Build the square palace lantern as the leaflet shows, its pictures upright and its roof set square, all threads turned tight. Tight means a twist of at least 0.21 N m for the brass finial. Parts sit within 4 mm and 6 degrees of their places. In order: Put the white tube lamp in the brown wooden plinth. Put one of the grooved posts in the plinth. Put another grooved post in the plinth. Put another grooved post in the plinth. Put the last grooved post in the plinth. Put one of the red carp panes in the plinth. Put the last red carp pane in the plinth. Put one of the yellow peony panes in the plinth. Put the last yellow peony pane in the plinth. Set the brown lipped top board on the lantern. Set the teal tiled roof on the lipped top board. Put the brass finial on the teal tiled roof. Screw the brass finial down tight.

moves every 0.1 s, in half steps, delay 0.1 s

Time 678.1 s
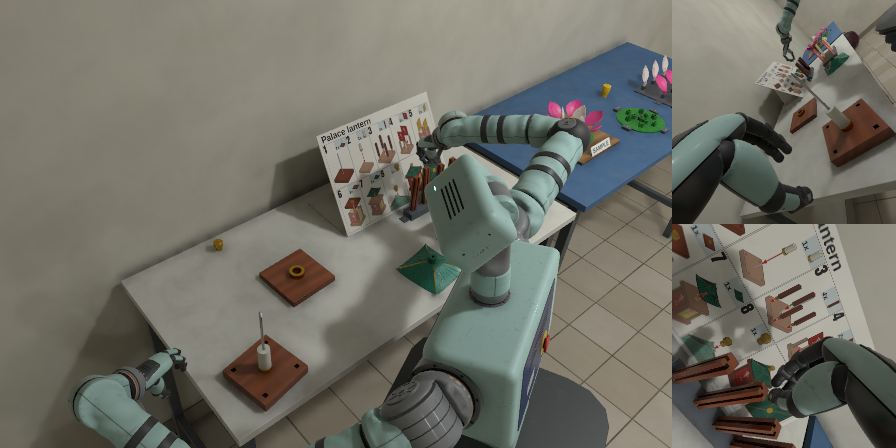C540 R575744606522596519436500577001t513538603i518551604m503552603e639681538 L430744422514594531461534414040t513487604i518435605m504434605e472737361

hold
hold
hold
hold
R503496497
hold
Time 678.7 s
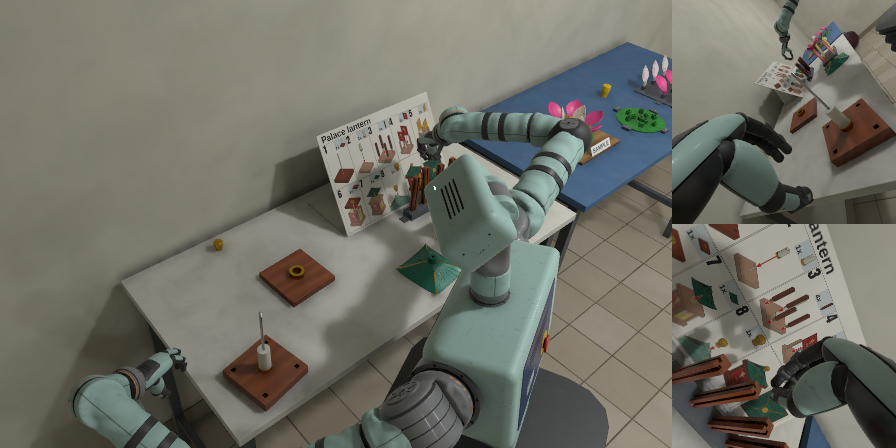C540 R575742606522596518436500577000t512540602i518550604m503552603e639681538 L430744422514594531461534414040t513487604i518435605m504434605e472737361

hold
hold
R502474499
R502448499
R502416499
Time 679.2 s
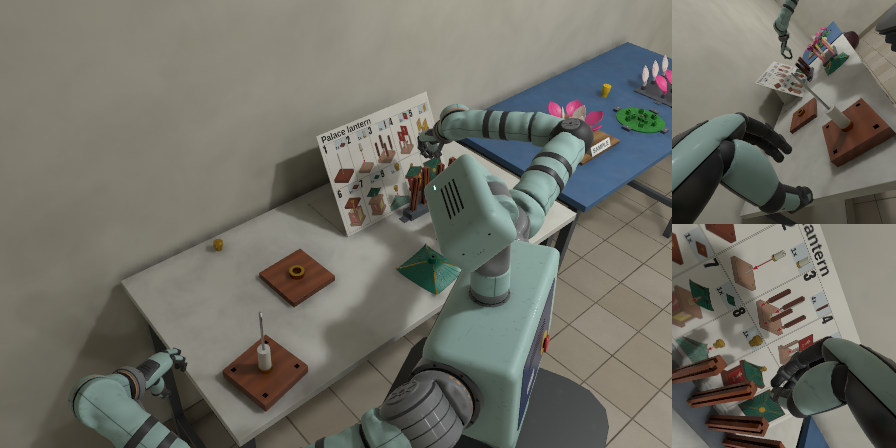C540 R575739606522596518436500577000t512540602i518550604m503552603e639680538 L430744422514594531461534414040t513487604i518435605m504434605e472737361

R497392495
R484386482500496500500e495502505
R467392468502488500500
R442416448502480500500
R422444428500474500500
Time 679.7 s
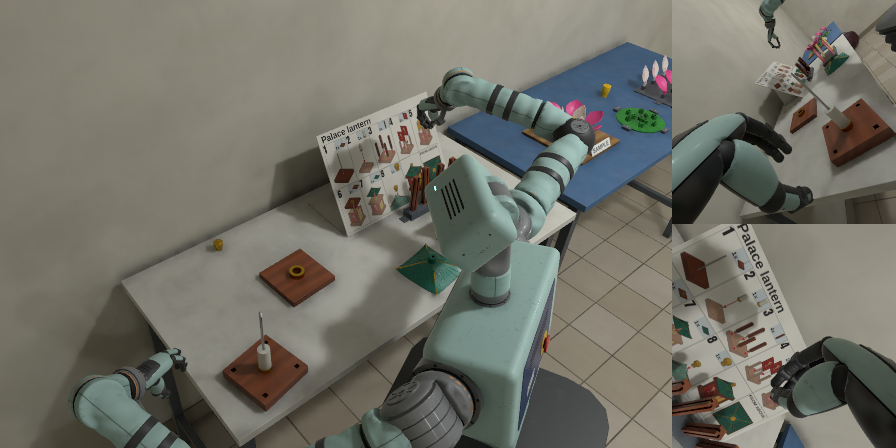C540 R571714602521596520433499574000t512540602i518550604m503552603e640680537 L430744422514594531461534414040t513487604i518435605m504434605e472737361

R414468420500470500500
R408484417500468500500
R407492417500468502500
R407496415500466502500
R409498415500466502500
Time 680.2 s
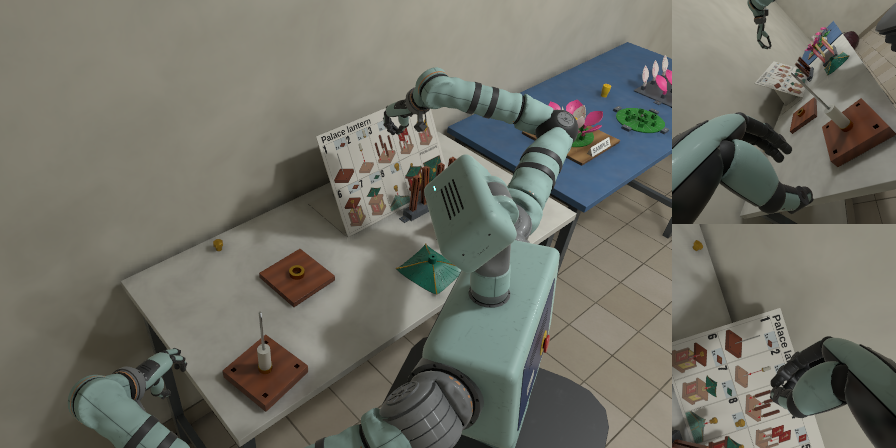C540 R547705582515596526415499553000t512540602i518550604m503552603e632678542 L430744422514594531461534414040t513487604i518435605m504434605e472737361

R409500415499468504500
R410500411499468504500
R412498410500466502500
R417498409498466501500e424488519
R417498407497466503500
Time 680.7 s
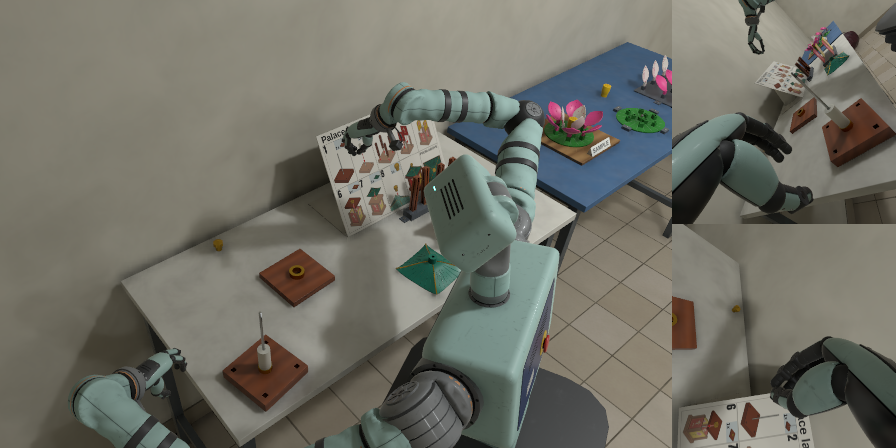C540 R519706557504596529402498521000t512540602i518550604m503552603e615676550 L430744422514594531461534414040t513487604i518435605m504434605e472737360

R420498403499466504500
R424498402500466502500
R427498401500468502500
R427500399497468503500
R430498397497466503500
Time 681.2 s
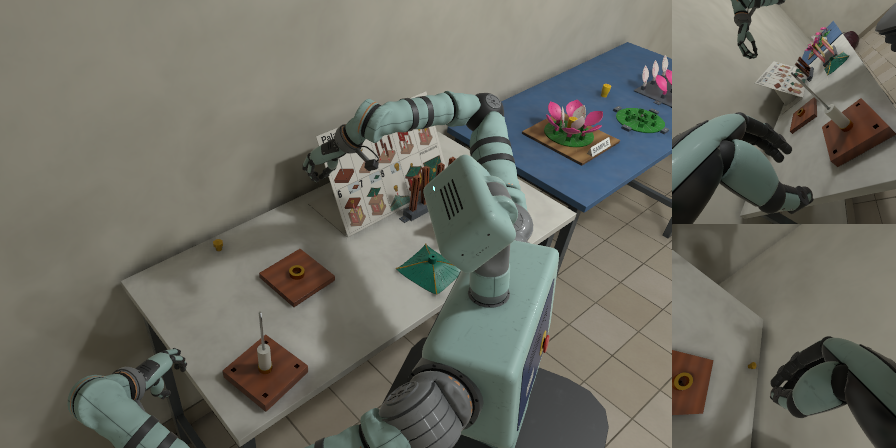C540 R497705531494596528401497490000t512540602i518550604m503552603e592673552 L429744422514594531461534414040t513487604i518435605m504434605e472737360

R434498396499466504500e408498483
R436498395499466504500e411494475
R439498393498466501500e409498468
R441498392498468501500e406508464
R441498392499468504500e409512458
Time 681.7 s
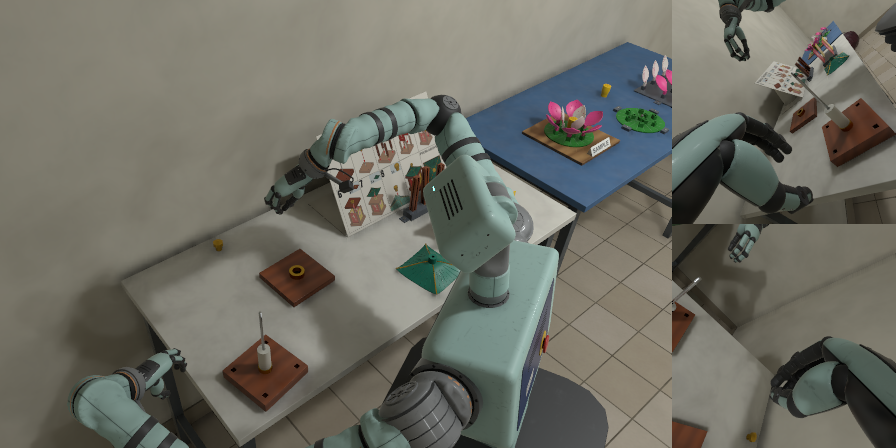C540 R480705505486596524407496463000t512540602i518550604m503552603e566672547 L429744422514594531461534414040t513487604i518435605m504434605e472737360

R443500392499466504500e411514450
R443502390497466503500e416516446
R445510393497468503500
R446522397497470503500
R450546406497472503500
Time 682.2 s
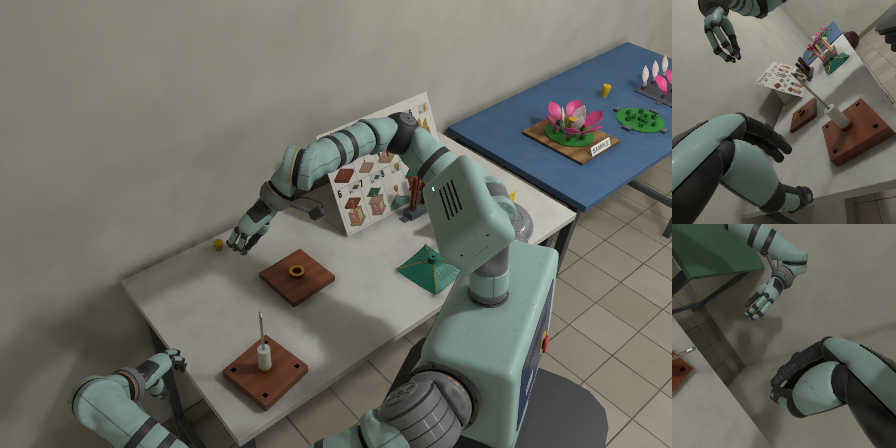C540 R461707472478596517425494434000t512540602i518550604m503552603e543675533 L429744422514594531461534414040t513487604i518435605m504434605e472737360

R459570421499476504500
R474596451500484502500
R490612479498492501500
R499612496
R504598501
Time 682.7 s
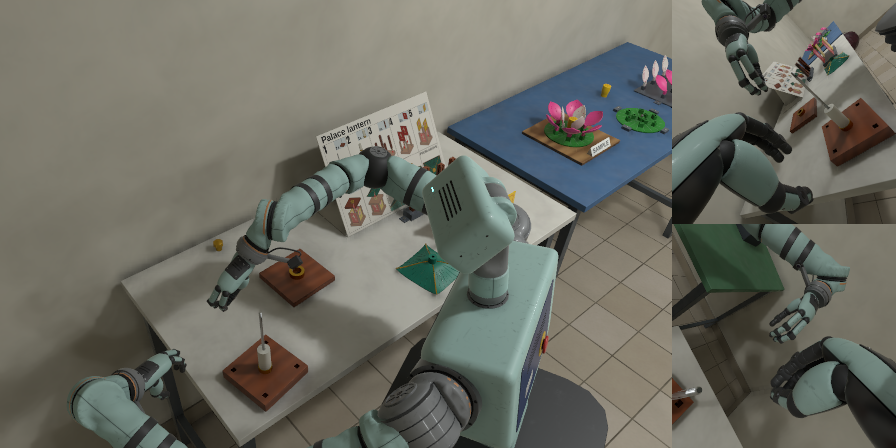C540 R452731457475596512436493423000t512540602i518550604m503552603e529690522 L429744422514594531461534414040t513487604i518435605m504434605e472737360

R504568501
R504540499
R504518499
hold
hold
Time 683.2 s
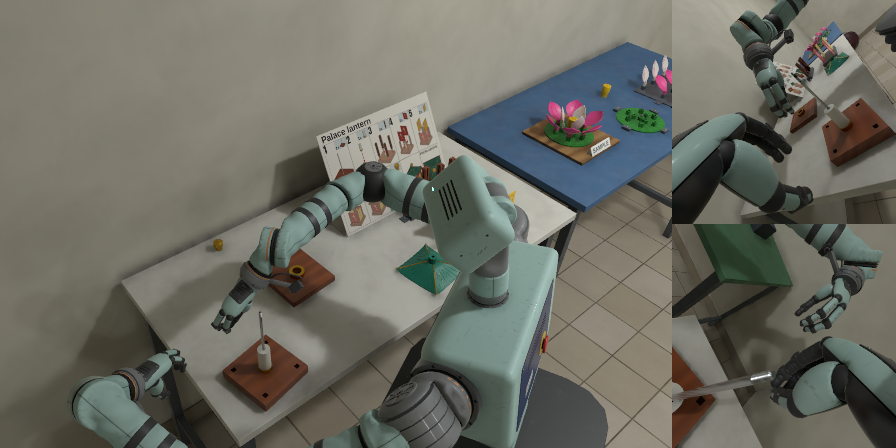C540 R453745457475596512436493423000t512540602i518550604m503552603e529701523 L429744422514594531461534414040t513487604i518435605m504434605e472737360

R501496502
hold
R505496503t500487503i500503501m501502502
R514496520500504500500t500480503i500509501m501507502
R523494540499512498500t500480502i500510501m500508501
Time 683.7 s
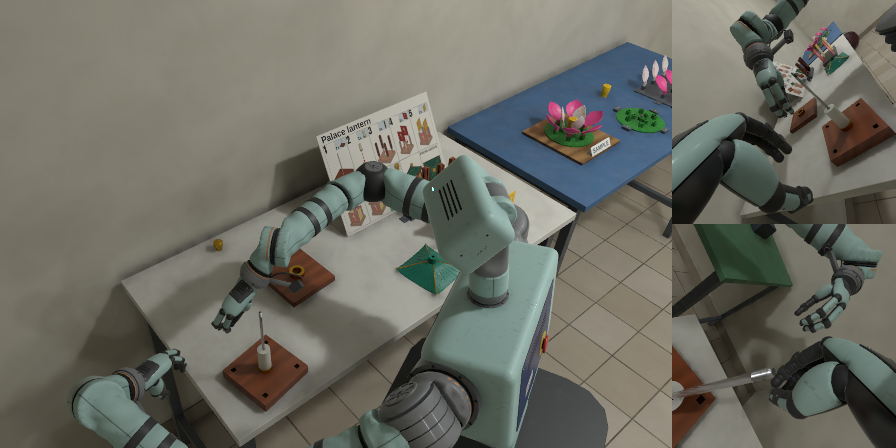C540 R453745458475596512436493424005t512534603i518552605m503553604e529701523 L429744422514594531461534414040t513487604i518435605m504434605e472737360

R539494571497520495500
R551494596496526493500m500503500e556484567
R557494608494530492500e570482572
R558494610492532492500e575486567
R560496611492532492500e582490562
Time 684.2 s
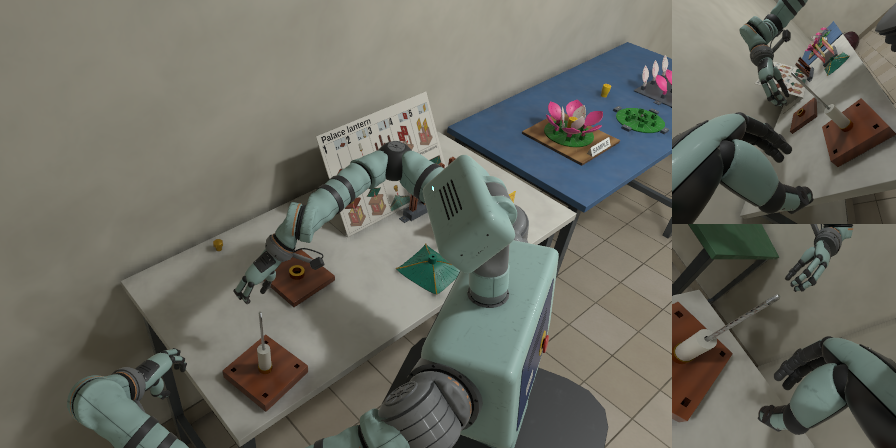C540 R465744481482598512420493440030t512518604i518561606m504560605e542697538 L429744422514594531461534414040t513487604i518435605m504434605e472737360

R560496611494532492500e586488555
R560494611494532492500e590486548
R560494611492532492500e591486540
R563494609491532494500e593486532
R565494608491532494500e593484524
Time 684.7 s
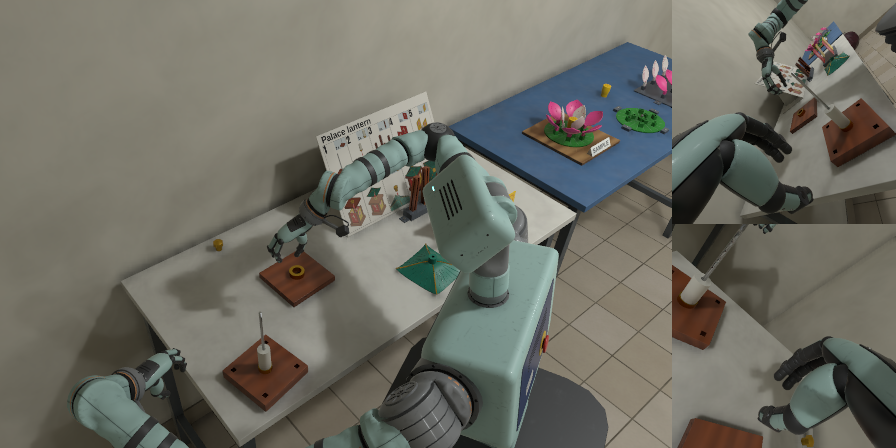C540 R480744508490599509407494465030t512518604i518561606m504560605e567694553 L429744422514594531461534414040t513487604i518435605m504434605e472737360

R568494606491532494500e591480515
R570494605491532496500
R575496602491532496500
R575494600491532496500
R578494598492532498500
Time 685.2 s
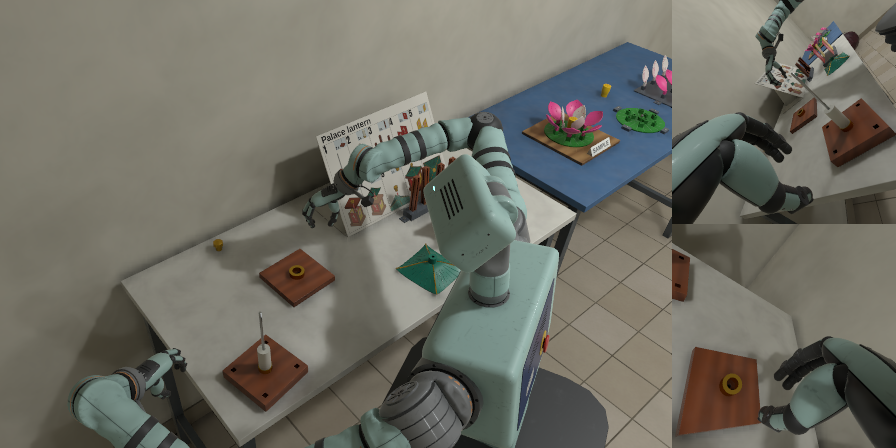C540 R499743536496600502400496495030t512518604i518561606m504560605e595688556 L430744422514594531461534414040t513487604i518435605m504434605e472737360

R580494597492532498500
R583494593490532498500
R584494589490532500500
R586494588492532500500
R591494587492532500500
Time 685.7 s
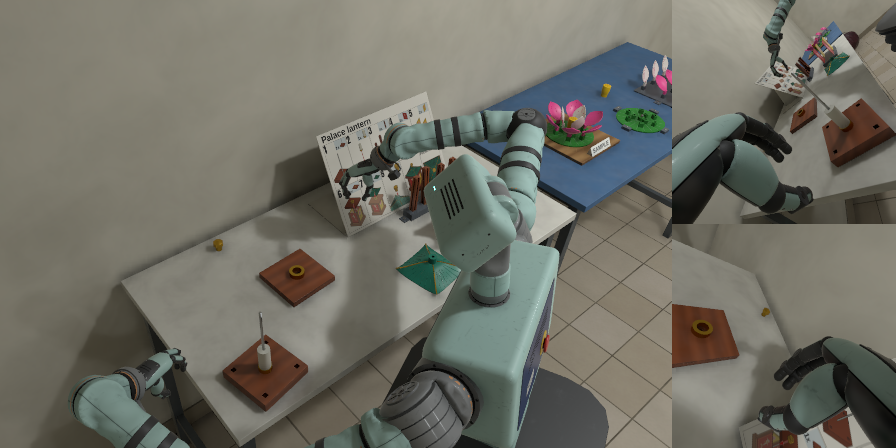C540 R524742565495600493404497529030t512518604i518561606m504560605e618682551 L430744422514594531461534414040t513487604i518435605m504434605e472737360

R591494585491532502500
R593494583491532502500
R595496584491532502500
R594496582491532502500e529498482
R594496582493532504500
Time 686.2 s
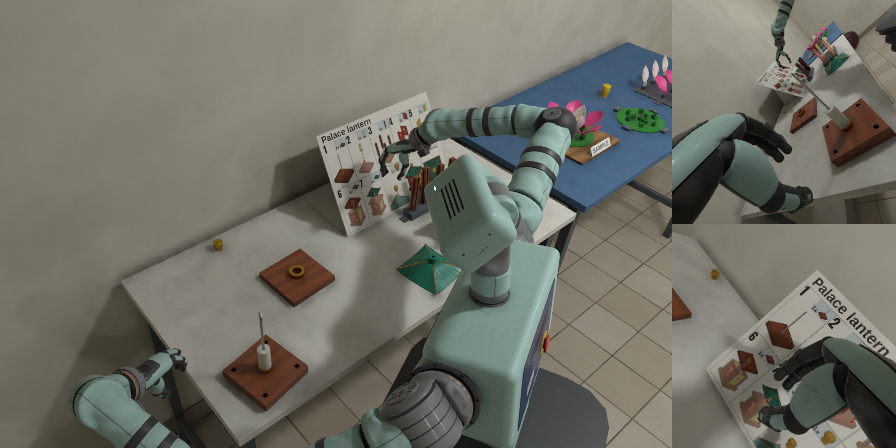C540 R550741588489598486417499556030t512518604i518561606m504560605e630676542 L430744422514594531461534414040t513487604i518435605m504434605e472737360

R594498582493532504500
R592506579493532504500
R586518571495530505500
R554538543498518501500
R519554515
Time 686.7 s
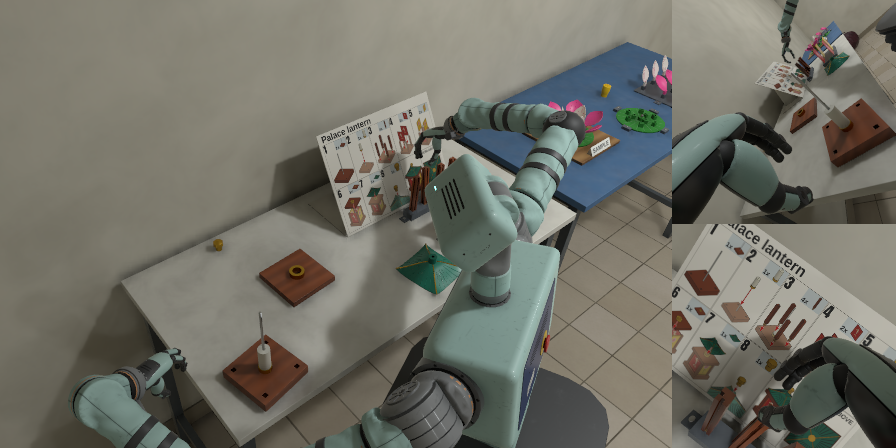C540 R573744609480597484437500577030t512518604i518561606m504560605e635677540 L430744422514594531461534414040t513487604i518435605m504434605e472737361

R502552500
R500540498
R500520498
R501504496500502500500
R501498496
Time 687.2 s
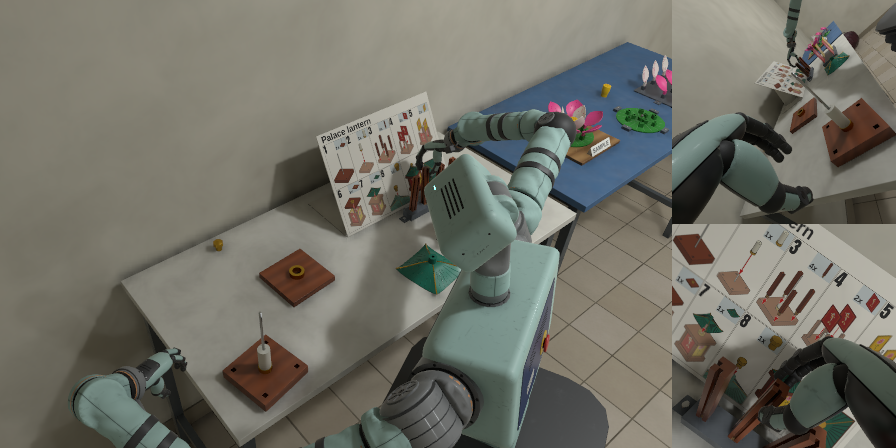C540 R574755610480597484437500578030t512518604i518561606m504560605e631680543 L430744422514594531461534414040t513487604i518435605m504434605e472737361

hold
hold
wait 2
R499496498
hold
hold
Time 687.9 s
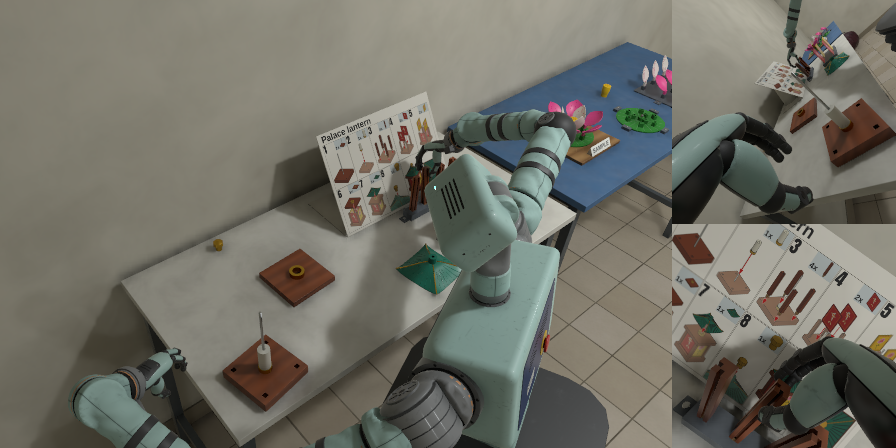C540 R574755610480597484438500578030t512518604i518561606m504560605e631680543 L430744422514594531461534414040t513487604i518435605m504434605e472737361

hold
Rt500503501i500498501m499497501
Rt500505500i501496499m500496499
Rt500506500i501495499m500495499
Rt501507499i500495499m500495498
Rt501506500i500496500m500496499
Rt501506500i500496500m500496499
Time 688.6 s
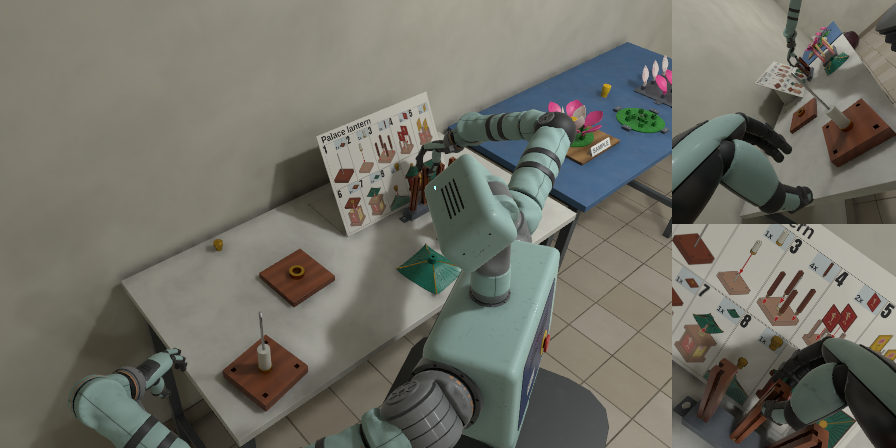C540 R574755610480597484438500578019t513524605i519556605m503555604e631680543 L430744422514594531461534414040t513487604i518435605m504434605e472737361

Rt500507499i500496499m500496499
Rt500508498i499495499m500496499
Rt499508498i499495498m500496499
Rt499508498i499495498
Ri499495498
hold
R502494499
R502484499
R500470498
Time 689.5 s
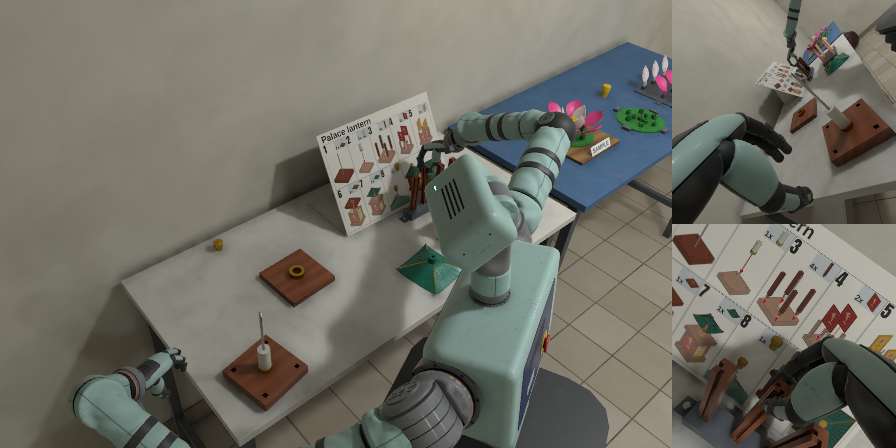C540 R574755610480597484438501578012t512527605i518552604m503552604e631680543 L430744422514594531461534414040t513487604i518435605m504434605e472737361

R500458498
R503450497
R501450496
R500456498
R500472498
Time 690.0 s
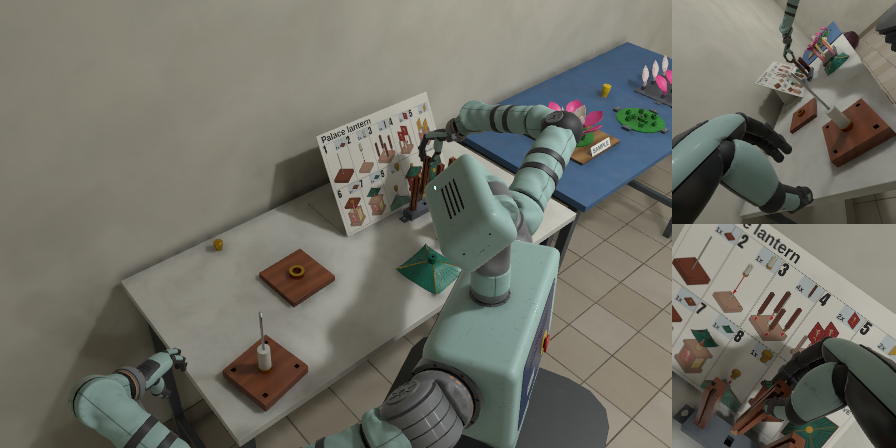C540 R574745610480597484438500579012t512527605i518551604m503551604e634677541 L430744422514594531461534414040t513487604i518435605m504434605e472737361

hold
hold
hold
R502474499
R500446498
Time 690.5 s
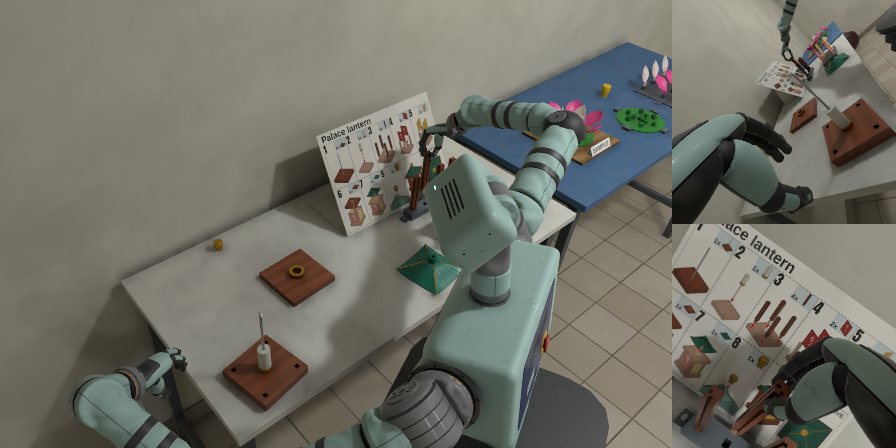C540 R574741610480597484438501578012t512527605i518551604m503551604e635677540 L430744422514594531461534414040t513487604i518435605m504434605e472737361

R501414496
R498390491500498500500
R484384474500492500500
R466392453500484500500
R448416432502478500500
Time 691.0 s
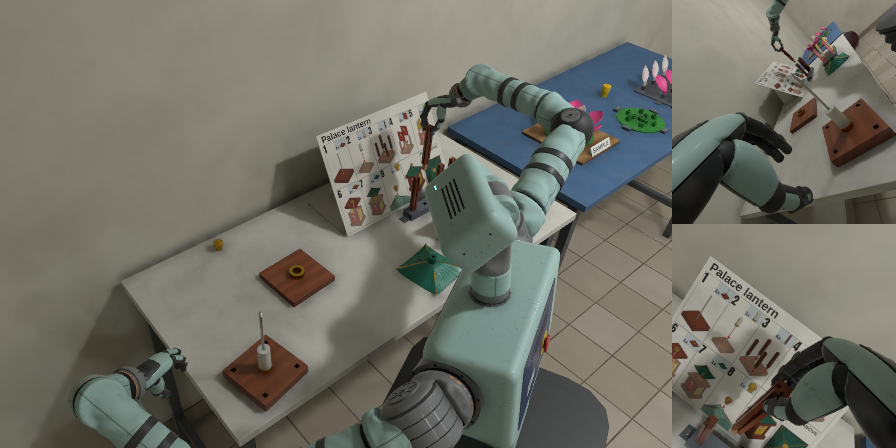C540 R571716606481597483435500576012t512527605i518551604m503551604e637673536 L430744422514594531461534414040t513487604i518435605m504434605e472737361

R434438415502472500500e500502500
R426456403500468500500
R423468400500468502500
R423476400500466502500
R423480398500466502500
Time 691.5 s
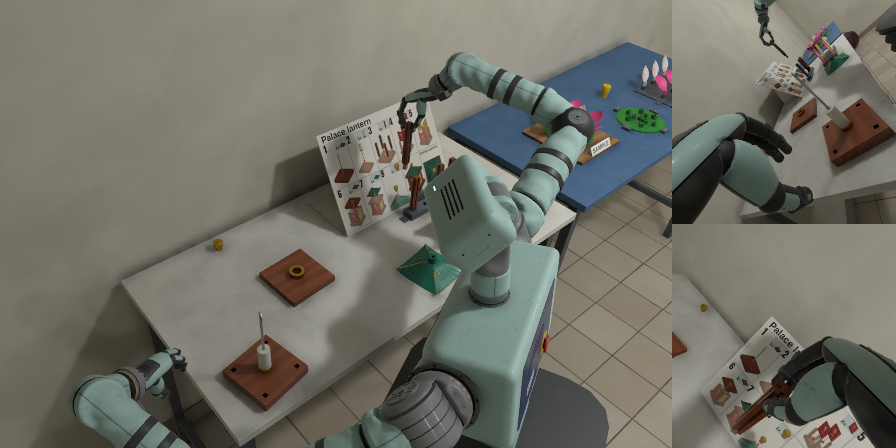C540 R554703585486597481419499558012t512527605i518551604m503551604e637673536 L430744422514594531461534414040t513487604i518435605m504434605e472737361

R421480397500466502500
R421482397500466502500
R421484397500466502500
R422486395500466502500
R422488395500466502500
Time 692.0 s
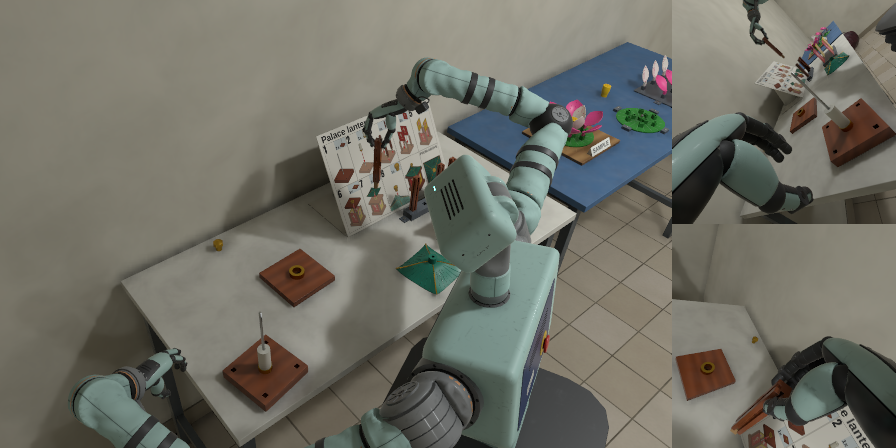C540 R533698558492597479405499531012t512527605i518551604m503551604e628675543 L430744422514594531461534414040t513487604i518435605m504434605e472737361

R422490395500466502500
R424494396500466502500e401520536
R423496398500468502500e395514527
R423498398500468502500e387510517
R424502396499466504500
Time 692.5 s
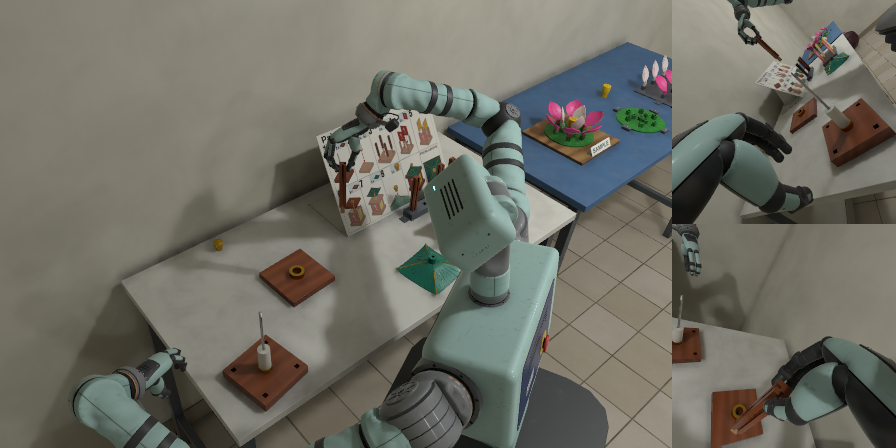C540 R509697528499598478400498497012t511527605i518551604m503551604e603680554 L429744422514594531461534414040t513487604i518435605m504434605e472737360

R424504396499466504500
R423506398500468502500
R423512398500468502500
R423514398501468504500
R425514398501468504500
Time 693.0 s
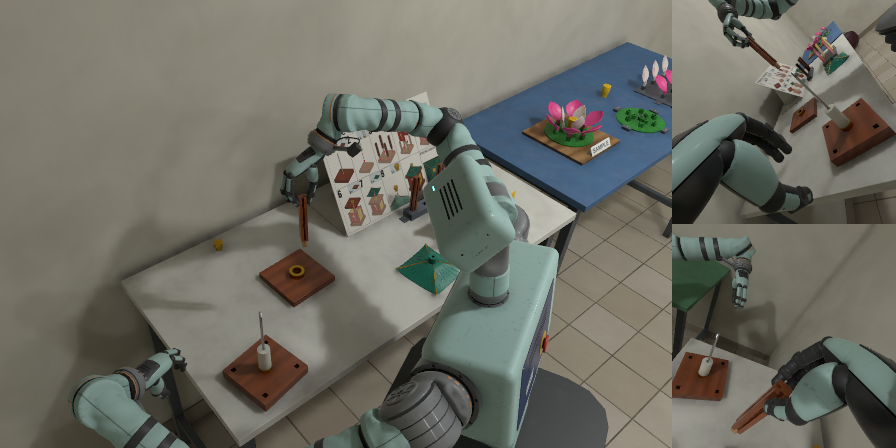C540 R487699500505598479406497466012t511527605i518551604m503551604e570683552 L429744422514594531461534414040t513487604i518435605m504434605e472737360

R425518398499468504500
R425520398499468504500
R425522400499468504500
R426528403499468504500
R429540407499470504500
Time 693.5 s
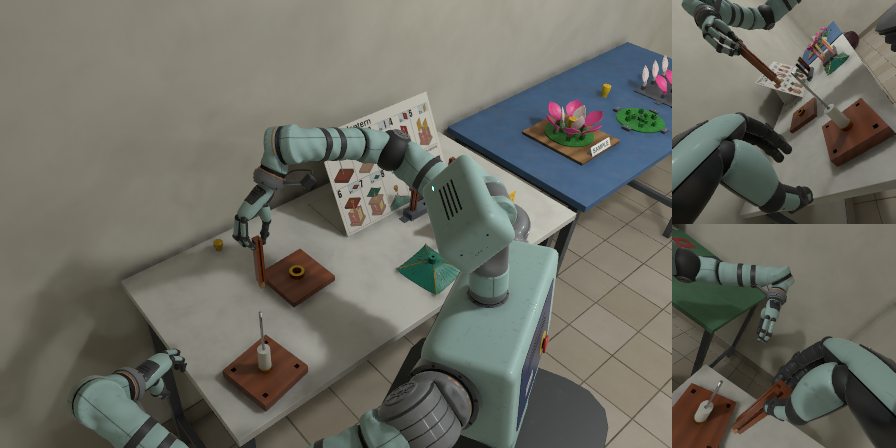C540 R467704476509598481419496441012t511527605i518551604m503551604e540687535 L429744422514594531461534414040t513487604i518435605m504434605e472737360

R437560418499474504500
R448580430501478504500
R469602456501486504500
R486616480499494504500
R497616497
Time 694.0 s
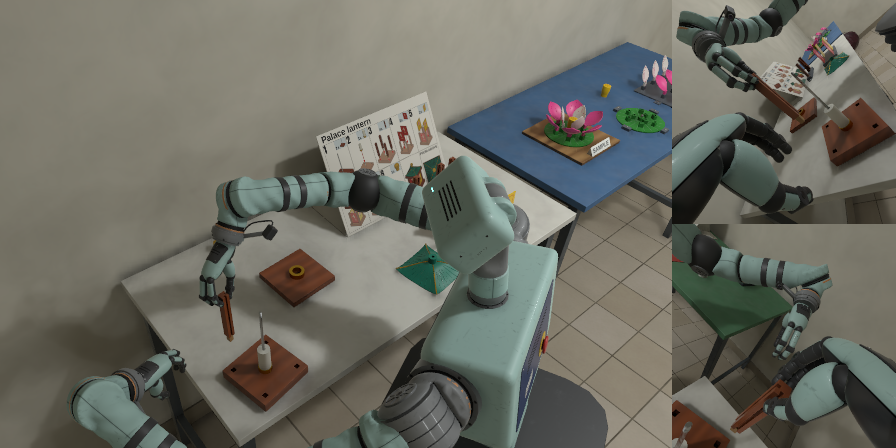C540 R451726455512598484435496424012t511527605i518551604m503551604e523699513 L429744421514594531461534414040t513487604i518435605m504434605e472737360

R501602502e504558499
R504570501
R504538499
R504518499
hold
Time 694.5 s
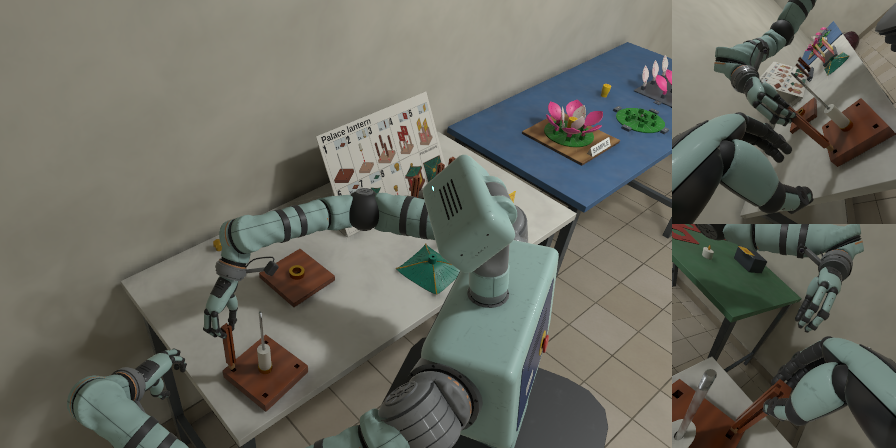C540 R451747454511598483436495424012t511527605i518551604m503551604e524712513 L429744422514594531461534414040t513487604i518435605m504434605e473737360

hold
R503496503
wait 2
R506496501
R507496504
hold
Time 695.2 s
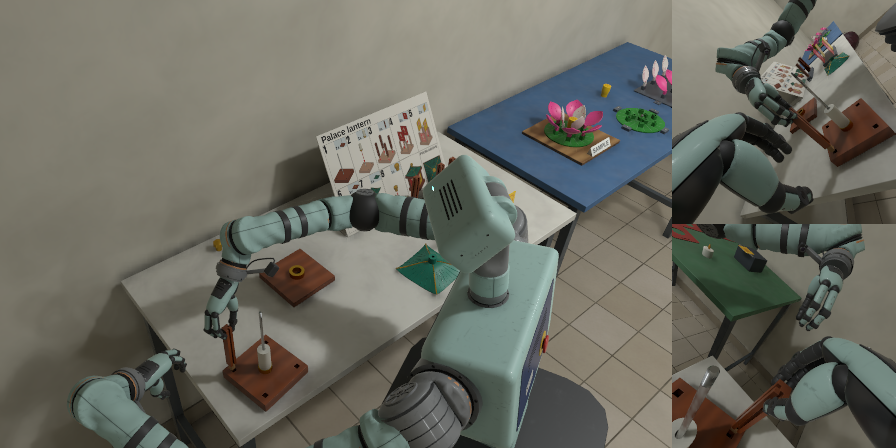C540 R451748455511598484436495424012t511527605i518551604m503551604e525713513 L429744422514594531461534414040t513487604i518435605m504434605e473737360

hold
hold
R506504501
R507508504500498500500
R507506504
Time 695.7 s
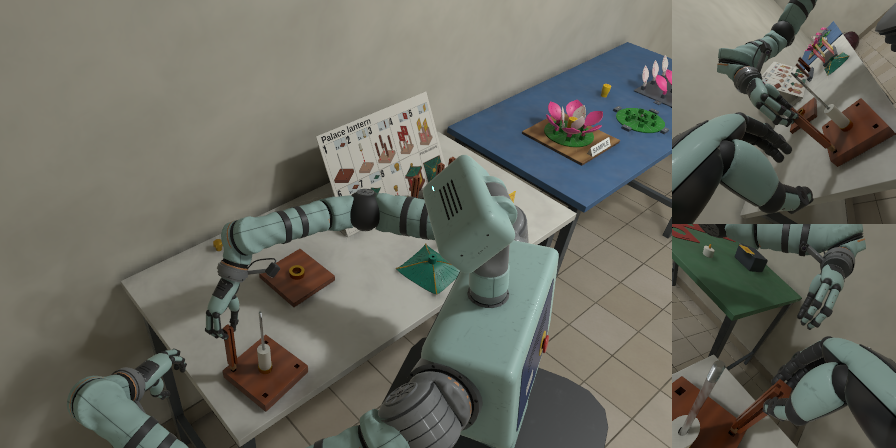C540 R451749455511598483436495424012t511527605i518551604m503551604e525713514 L429744422514594531461534414040t513487604i518435605m504434605e473737360

hold
R504496501
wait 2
R502496500
R500496500500498500500
hold
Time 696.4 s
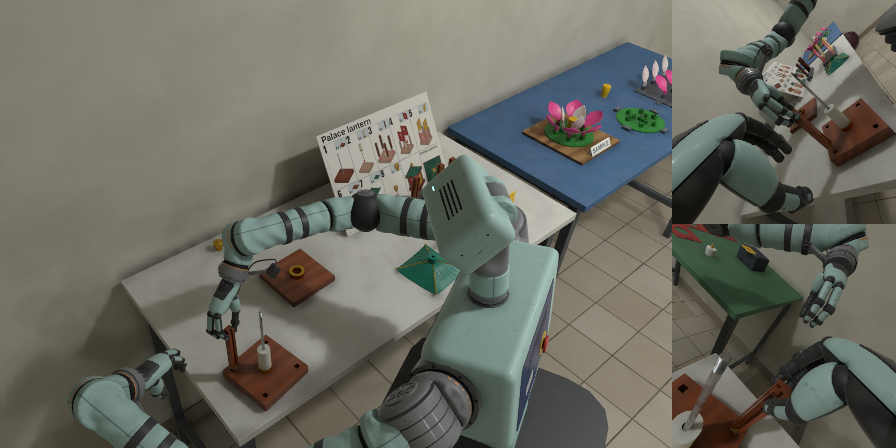C540 R452749455512598484436495423012t511527605i518551604m503551604e525714514 L429744422514594531461534414040t513487604i518435605m504434605e473737360

hold
hold
R503504503
R503510503
R504506501
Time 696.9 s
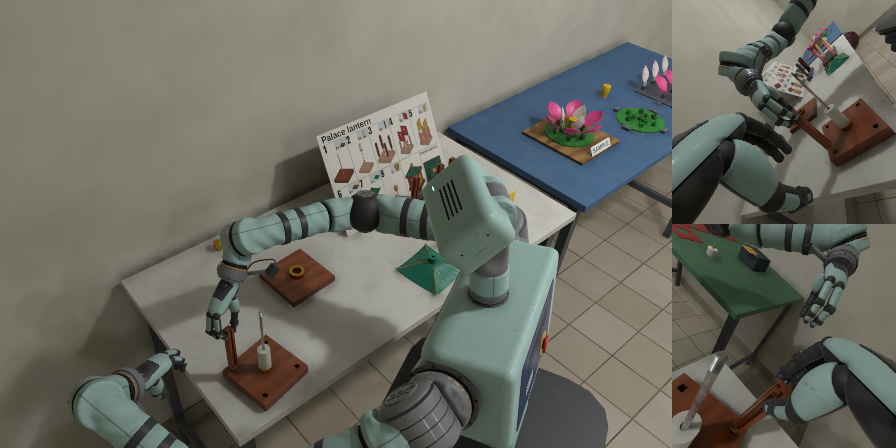C540 R451750455512598484437495423012t511527605i518551604m503551604e525714513 L429744422514594531461534414040t513487604i518435605m504434605e473737360

hold
R504498501
hold
R504498501
R502504499
R501510496502500499500
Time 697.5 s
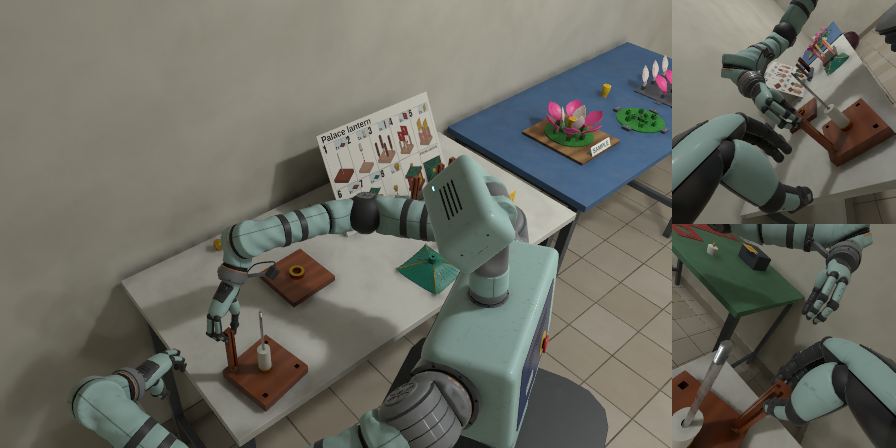C540 R451752455512598484437495423012t511527605i518551604m503551604e525715513 L429744422514594531461534414040t513487604i518435605m504434605e473737360

R502512499
R504512499
hold
R504500501
hold
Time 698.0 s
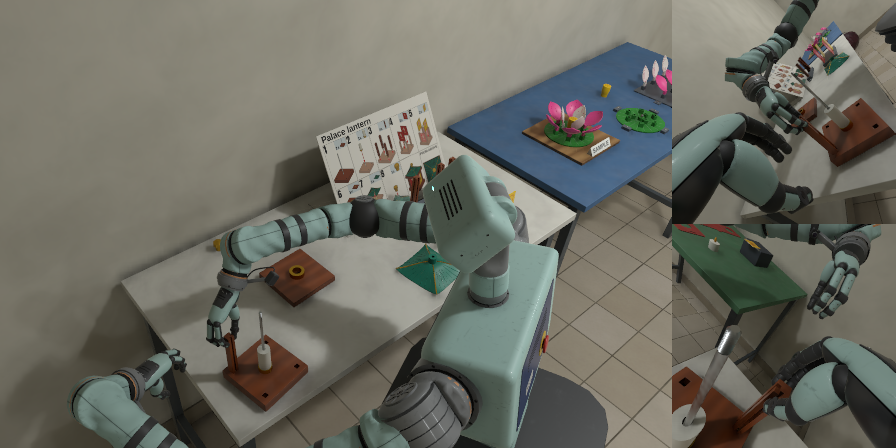C540 R451755455513598485437496423012t511527605i518551604m503551604e525717512 L429744422514594531461534414040t513487604i518435605m504434605e473737360

hold
Rt500506498i500497499m500498499
Rt500502500i500499500m500499500
Rt500499500i500501500m500501500
Rt500499500i500502500m500502500
Rt500498500i500502500m500502500
Rt500498500i500503500m500503500
Rt500497500i500503500m500503500
Rt501496500i500503501m500502501
Rm500502501
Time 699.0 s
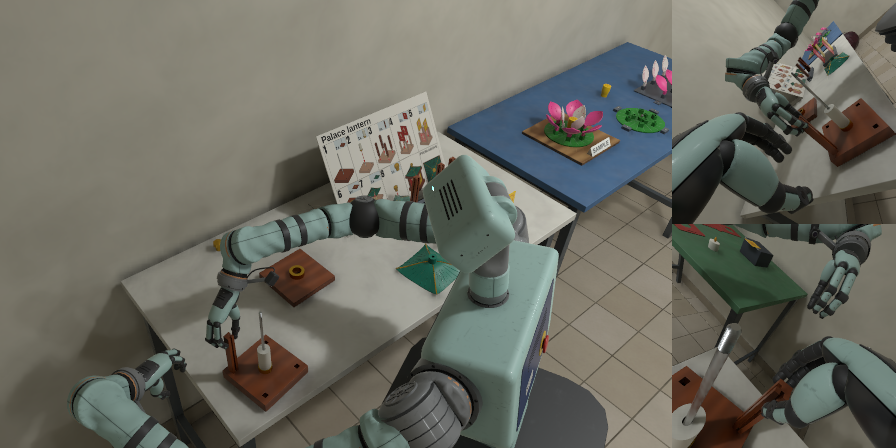C540 R451755455513598485437496423020t511523605i518555604m503555604e525717512 L429744422514594531461534414040t513487604i518435605m504434605e473737360

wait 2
Rt501500499
Rm501501500
Ri500501500
hold
R504492501t500497500i500503500m500503500
R504476501i500503500
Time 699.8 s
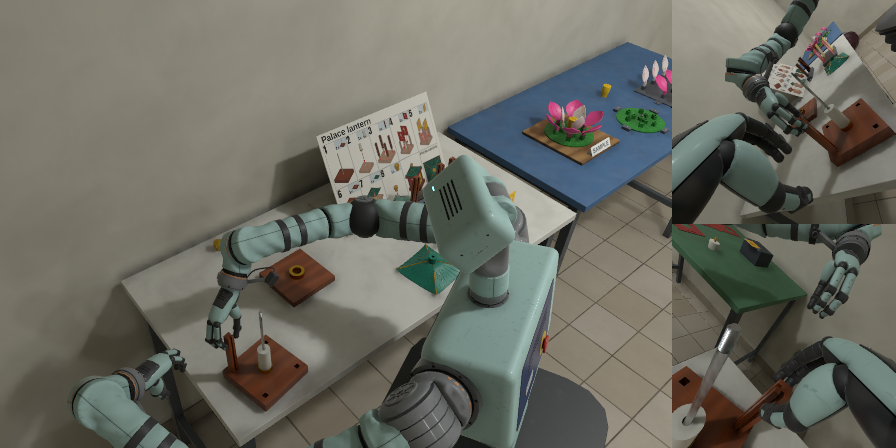C540 R451755455513598485437496423024t513521604i518558605m504558605e525717512 L429744422514594531461534414040t513487604i518435605m504434605e473737360

R505456503500502500500
R516438518502512500500
R533430536503524503500
R552444559505538505500
R566462577507550506500
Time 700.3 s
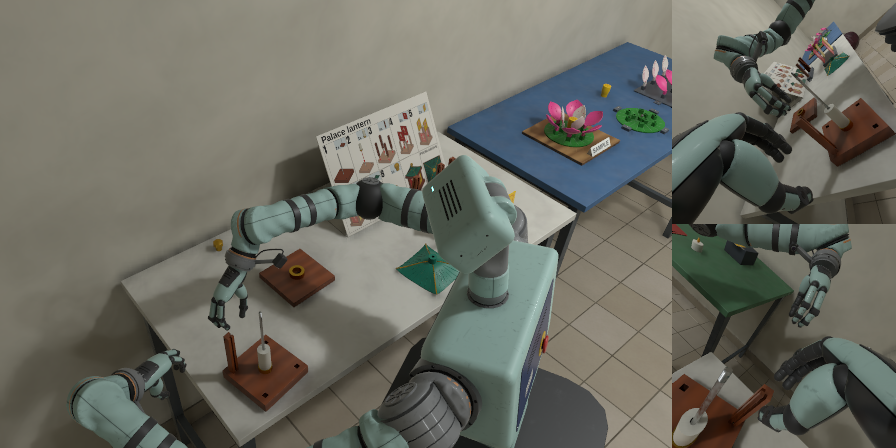C540 R455742460509599486427497432029t513518604i518561605m504560605e528710520 L429744422514594531461534414040t513487604i518435605m504434605e473737360

R571472584507554504500e575448591
R571476584508554502500e575446575
R571478582510556502500
R569480582510556500500
R569480584511556498500
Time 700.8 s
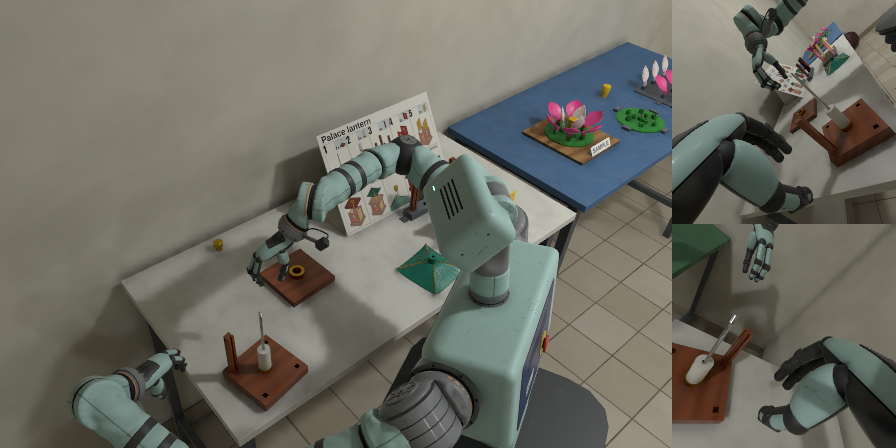C540 R472736481499600491404496472029t513518604i518561605m504560605e548696543 L429744422514594531461534414040t513487604i518435605m504434605e473737360

R569480584511556498500
R569482584511558498500
R568484586511558496500
R566486585512558494500
R567488583510556492500
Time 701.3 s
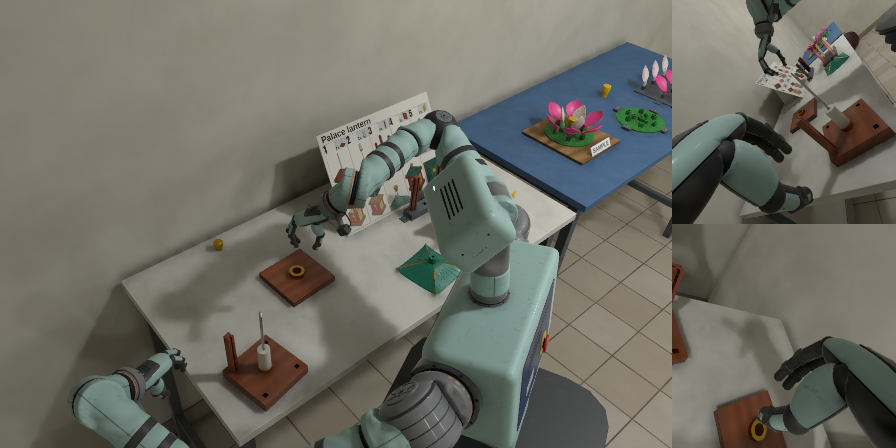C540 R491731504497600501403497525030t513518604i518561605m504560605e567684551 L429744422514594531461534414040t513487604i518435605m504434605e473737360

R567490583510556492500
R566494585510558492500
R566496585508558492500
R568498586509558490500
R566500585507558489500
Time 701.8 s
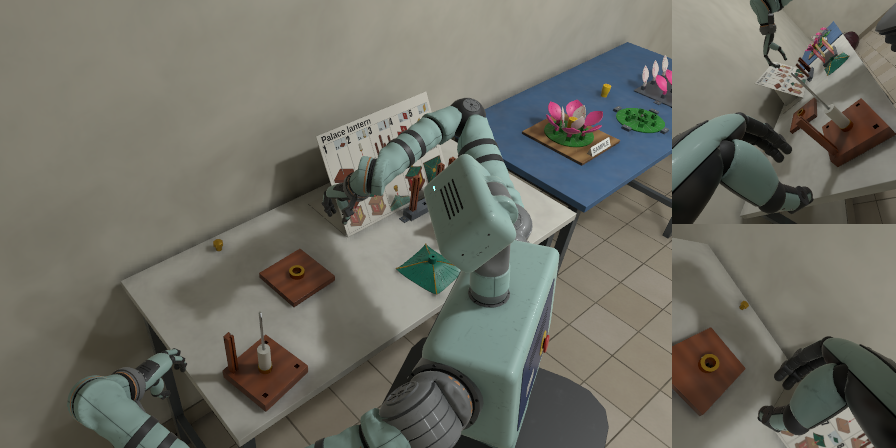C540 R511730529507599509433498574030t513518604i518561605m504560605e582677553 L429744422514594531461534414040t513487604i518435605m504434605e472737360

R566500585507558489500
R566504587505556487500
R566506587505556487500
R568510588503558488500
R568512586503558488500
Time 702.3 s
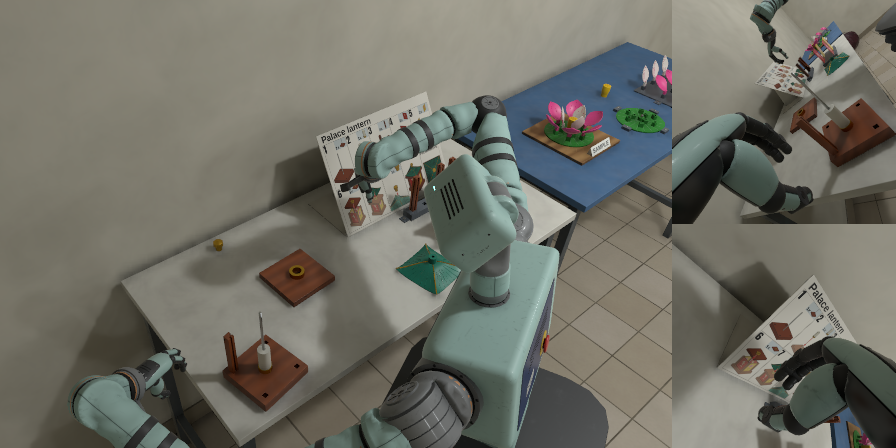C540 R527731550520598506475499597030t513518604i518561605m504560605e594675553 L429744422514594531461534414040t513487604i518435605m504434605e472737360

R568512588501558488500
R566514587499556487500
R568516588498556489500
R568516588498558489500
R570516588496558489500
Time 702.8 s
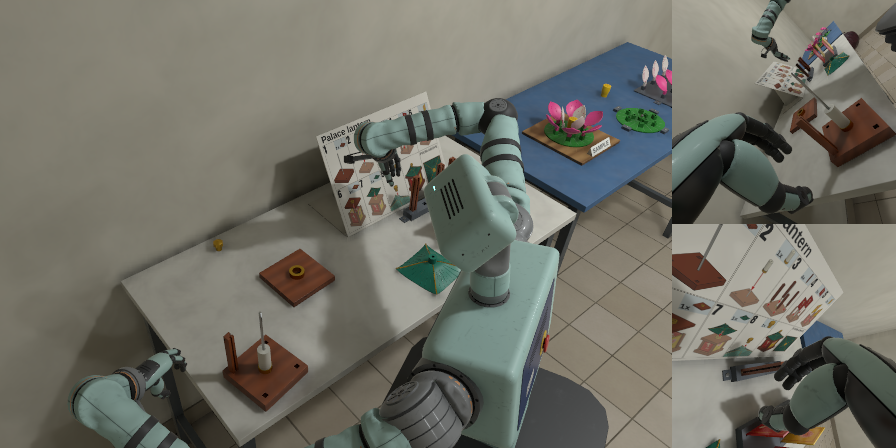C540 R548736576529595489534501594030t513518604i518561605m504560605e600677553 L429744422514594531461534414040t513487604i518435605m504434605e472737360

R570518588496556489500
R570526588496556491500
R565534581496552493500
R543548551497532495500
R520560521500512498500
